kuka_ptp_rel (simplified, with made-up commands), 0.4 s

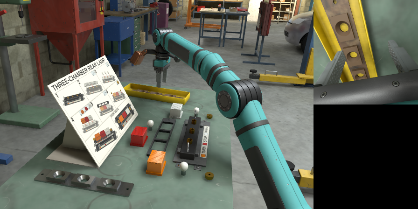R joints 74 40 43 0 97 -43, 324 -920 102, 0 0 -100, 52 85 0, 76. Camera 604 386 546, -18 -90 -39, -98 18 3

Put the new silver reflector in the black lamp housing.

PTP_REL {A1 -2.49, A2 -9.96, A3 12.58, A4 0.31, A5 -2.76, A6 2.00}
